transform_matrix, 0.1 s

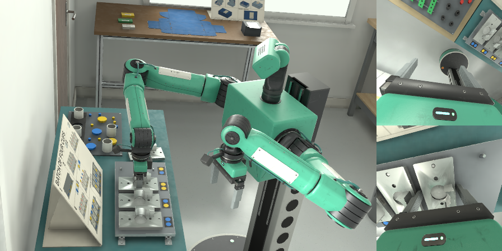R 537 -79 40, 0 0 -100, -33 -94 0, 90. L 474 380 336, 0 0 -100, 0 -100 0, 110. Camera 1173 1302 1228, -44 -74 -51, -89 45 12
right matrix: 0.942 -0.335 0.004 0.537 -0.335 -0.942 -0.001 -0.079 0.004 0.000 -1.000 0.040; gripper: 0.090
left matrix: 1.000 0.001 -0.001 0.474 0.001 -1.000 0.000 0.380 -0.001 0.000 -1.000 0.336; gripper: 0.110

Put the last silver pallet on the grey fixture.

right matrix: 0.942 -0.336 0.006 0.538 -0.336 -0.942 -0.001 -0.079 0.005 -0.001 -1.000 0.042
left matrix: 1.000 0.001 -0.001 0.474 0.001 -1.000 0.001 0.381 -0.001 -0.001 -1.000 0.336
